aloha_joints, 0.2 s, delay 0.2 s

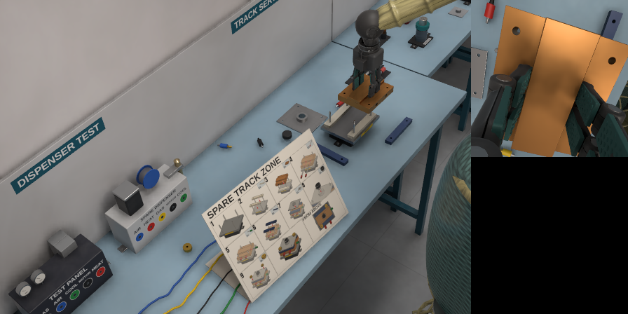R joints 137 42 41 113 -63 -66 -48, 675 -226 197, 0 0 -100, -99 -15 0, 48. Torso joints 644. Base. Camera -333 953 1440, 60 -38 -70, -62 -78 -11
[2.386, 0.731, 0.710, 1.979, -1.099, -1.153, -0.830, 0.43, 0.644, 0.000, 0.000, 0.000]

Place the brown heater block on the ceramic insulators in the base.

[2.392, 0.781, 0.668, 2.005, -1.142, -1.145, -0.881, 0.34, 0.644, 0.000, 0.000, 0.000]
